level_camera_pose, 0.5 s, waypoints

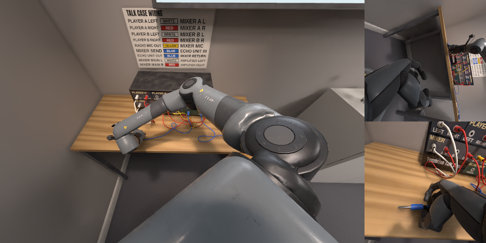R -282 643 355, -37 93 5, 32 7 94, 12, tips 17 26 108, 26 66 109, 6 44 75, -13 41 67. L -137 705 -130, 66 -20 73, 58 -49 -65, 12, tips 17 -26 108, 26 -66 109, 6 -44 75, -13 -40 67. Base. Head -35 52. Camera 1442, 0 79 61, 100 0 0
R430661339463593505532507594012t500500500i500500500m500500500r500500500 L466676217566480573558451435012t500500500i500500500m500500500r500500500 B500500500 E500500

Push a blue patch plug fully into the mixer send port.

R431661339463593506532507594003t500505500i500490500r500500499 Li500499500
